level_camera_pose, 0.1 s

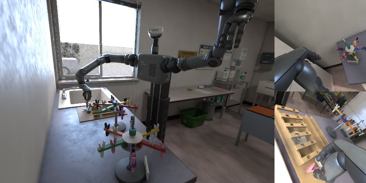R -435 440 1166, -6 99 -8, 80 0 -59, 22, tips 17 27 124, 25 66 125, 6 66 124, -13 41 67. L 359 -44 567, 0 100 0, 65 0 76, 96, tips 17 13 122, 29 -106 123, 6 -107 125, -18 -107 121. Base. Camera 535, 2 28 96, 100 -6 0
R391610541494599492580500441022t500500500i500500500m500500500r500500500 L590489392500600500565500576096t500500500i500500500m500500500r500500500 B500500500

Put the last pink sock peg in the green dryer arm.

R391614541494599492580500441023r500500499
